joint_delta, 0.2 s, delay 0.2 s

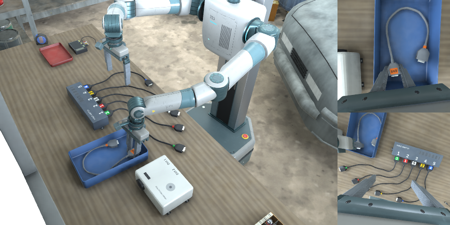R joints 98 17 -78 68 -88 106 -128, 716 -99 1035, 0 0 -100, 0 -100 0, 128. L joints 85 12 -87 40 82 -79 -152, 849 159 819, 14 -2 -99, -1 -100 2, 39. Torso joints 620. Camera 1335 886 1921, -50 -51 -70, -74 68 2

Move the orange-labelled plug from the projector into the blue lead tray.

R497501499503499498501500 L500502499504501499502511 T503
